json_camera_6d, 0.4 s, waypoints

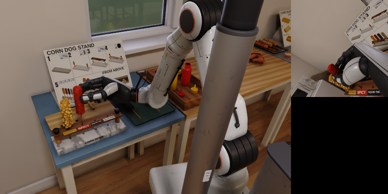R -247 -13 931, -85 29 -45, -53 -49 69, 26, tips 20 41 178, 30 89 179, 6 89 177, -14 57 94, -30 56 85. Base. Camera 749, 4 -82 -56
{"arm": {"position": [-0.247, -0.013, 0.931], "rotation": [0.019, -0.819, -0.573, -0.534, -0.493, 0.687], "gripper": 0.026, "thumb": [0.020, 0.041, 0.178], "index": [0.030, 0.089, 0.179], "middle": [0.006, 0.089, 0.177], "ring": [-0.014, 0.057, 0.094], "little": [-0.030, 0.056, 0.085]}, "base": [0.000, 0.000, 0.000]}

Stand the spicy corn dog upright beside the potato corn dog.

{"arm": {"position": [-0.248, 0.014, 0.951], "rotation": [0.018, -0.826, -0.564, -0.534, -0.484, 0.693], "gripper": 0.011, "thumb": [0.023, 0.058, 0.174], "index": [0.028, 0.076, 0.175], "middle": [0.006, 0.085, 0.176], "ring": [-0.014, 0.057, 0.094], "little": [-0.030, 0.056, 0.084]}, "base": [0.000, 0.000, 0.000]}
